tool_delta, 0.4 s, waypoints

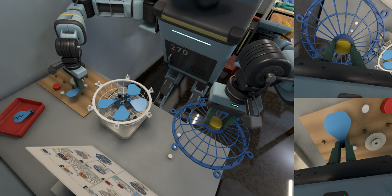R -274 568 551, 0 100 0, -80 0 60, 13. L 238 373 252, 0 100 1, -94 -1 34, 38. Base. Camera 644, 7 75 66, 100 -10 0

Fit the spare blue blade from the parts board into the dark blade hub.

R498486397500500535487 L500500500500500500462
